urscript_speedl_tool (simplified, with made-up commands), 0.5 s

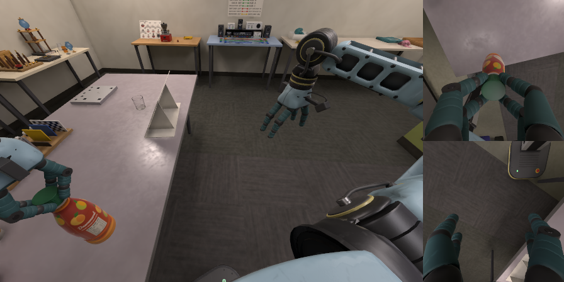R 234 310 386, 0 100 0, -90 0 -43, 112, tips 19 -66 131, 19 66 131, -19 66 131, -19 -66 131. L -308 278 128, 0 100 -1, 28 1 96, 15, tips 19 16 130, 19 -16 130, -19 -13 129, -19 12 130. Base. Camera 1425, 0 71 71, 100 0 0

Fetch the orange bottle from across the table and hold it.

right: speedl(in_tool([0.000, 0.000, 0.000, 0.00, 0.00, 0.00]), a=5)
right: rq_move(0)
right: set_thumb([0.000, 0.000, 0.000])
right: set_index([0.000, 0.000, 0.000])
right: set_middle([0.000, 0.000, 0.000])
right: set_ring([0.000, 0.000, 0.000])
left: speedl(in_tool([0.000, 0.000, 0.000, 0.00, 0.00, 0.00]), a=5)
left: rq_move(254)
left: set_thumb([0.000, 0.000, 0.000])
left: set_index([0.000, 0.000, -0.002])
left: set_middle([0.000, 0.000, 0.000])
left: set_ring([0.000, 0.000, 0.000])
set_base([-0.041, 0.016, -0.033])
